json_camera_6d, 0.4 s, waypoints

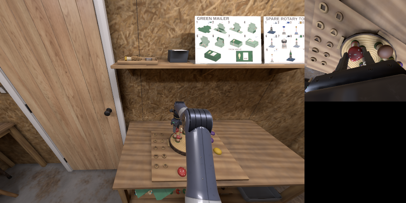R 197 229 841, 1 87 48, 70 -35 63, 44. Base. Camera 760, 0 -87 -49
{"arm": {"position": [0.197, 0.229, 0.841], "rotation": [-0.719, -0.333, 0.610, 0.695, -0.352, 0.627], "gripper": 0.044}, "base": [0.000, 0.000, 0.000]}

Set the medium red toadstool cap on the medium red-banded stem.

{"arm": {"position": [0.198, 0.240, 0.846], "rotation": [-0.719, -0.332, 0.610, 0.695, -0.352, 0.627], "gripper": 0.034}, "base": [0.000, 0.000, 0.000]}
